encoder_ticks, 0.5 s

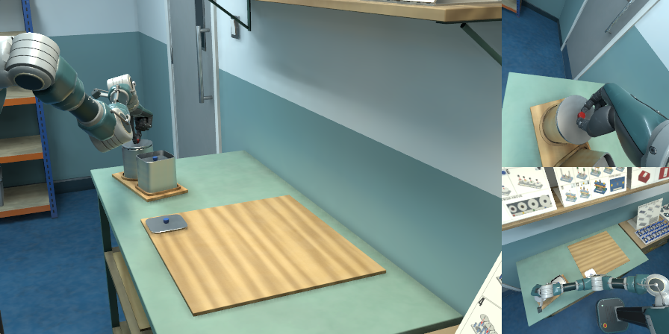R joints 45 15 -18 62 9 -69 23, 730 -222 966, 0 -1 -100, 97 -23 0, 4, tips 16 34 124, 16 59 125, 7 45 63, -10 43 56, -22 42 51. Torso joints 826. Base. Camera -1221 -682 1510, 95 4 -32, 3 -100 -2
2565,2220,1838,2755,2155,1260,2311,4,16,34,124,16,59,125,7,45,63,-10,43,56,-22,42,51,826,0,0,2048

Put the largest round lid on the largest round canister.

2564,2217,1837,2741,2153,1275,2312,0,16,46,120,18,48,122,6,45,64,-10,43,56,-21,41,51,826,0,0,2048
